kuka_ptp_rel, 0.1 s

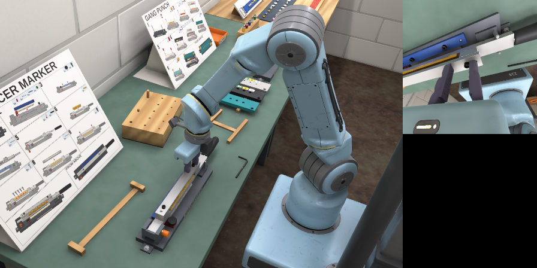R joints -48 23 -43 134 19 37 160, 401 73 946, 0 0 -100, -13 -99 0, 30. Torso joints 518. Base. Camera 85 862 1717, 28 -73 -62, -90 -42 9

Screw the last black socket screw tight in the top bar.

PTP_REL {A1 -1.49, A2 0.48, A3 -2.07, A4 0.04, A5 1.10, A6 0.51, A7 -1.17}
GRIP(29.1)
